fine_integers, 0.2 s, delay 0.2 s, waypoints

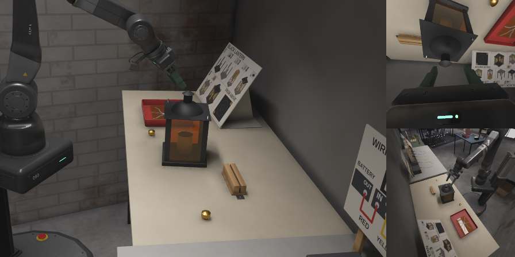R 480 286 279, 44 43 -79, -73 69 -3, 66. Base. Camera 1028 -965 738, -33 85 -42, 92 39 8
48042,28613,27887,-10028,23009,3075,6610,0,0,0

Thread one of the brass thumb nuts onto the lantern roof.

40084,33911,25080,-14840,20978,2929,4210,3,8,0
